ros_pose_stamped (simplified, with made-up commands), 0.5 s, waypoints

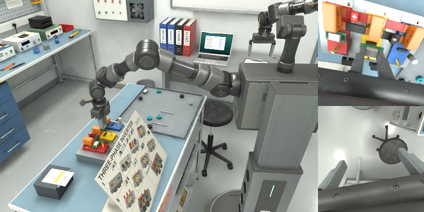R 457 -3 347, 0 0 -100, 0 100 0, 110. L -7 840 138, -1 0 -100, 98 -20 -1, 25. Base. Camera -999 424 928, 83 10 -55, 10 -99 -3
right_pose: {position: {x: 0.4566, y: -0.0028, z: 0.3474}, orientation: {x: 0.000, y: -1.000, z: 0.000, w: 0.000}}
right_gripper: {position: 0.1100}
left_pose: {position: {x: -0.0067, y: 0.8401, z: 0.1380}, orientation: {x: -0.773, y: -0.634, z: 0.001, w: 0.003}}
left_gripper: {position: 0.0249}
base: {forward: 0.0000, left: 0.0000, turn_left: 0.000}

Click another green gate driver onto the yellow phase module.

right_pose: {position: {x: 0.4566, y: -0.0029, z: 0.3476}, orientation: {x: 0.000, y: -1.000, z: 0.000, w: 0.000}}
left_pose: {position: {x: -0.0069, y: 0.8396, z: 0.1154}, orientation: {x: -0.775, y: -0.632, z: 0.001, w: 0.004}}
left_gripper: {position: 0.0000}
base: {forward: 0.0000, left: -0.0001, turn_left: 0.000}
